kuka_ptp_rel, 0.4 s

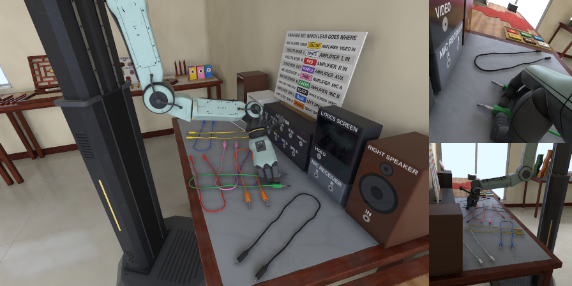R joints -23 -1 80 -41 -79 120, 510 29 796, 29 4 -96, 11 -99 -1, 0, tips 22 41 127, 26 68 129, 8 52 81, -13 49 72. Torso joints 803. Base. Camera 462 -630 1310, -23 84 -49, 97 22 -6

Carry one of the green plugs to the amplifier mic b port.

PTP_REL {A1 -0.35, A2 -0.94, A3 4.56, A4 0.40, A5 -2.95, A6 -2.09}
SET_thumb({thumb_x 0.9, thumb_y -1.3, thumb_z 1.4})
SET_index({index_x -0.1, index_y 0.0, index_z 1.5})
SET_middle({middle_x 0.0, middle_y 1.0, middle_z -3.4})
SET_ring({ring_x 0.0, ring_y 1.0, ring_z -3.3})
